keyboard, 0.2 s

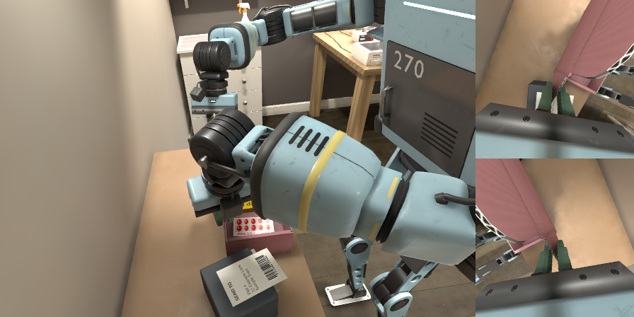R -82 407 635, -4 97 -26, -99 0 14, 11. L -52 408 365, -10 96 24, 94 1 35, 11. Base. Camera 579, -4 60 80, 100 6 0

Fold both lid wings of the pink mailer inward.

R> d4 s1 e8 L> d5 f1 w2 q8
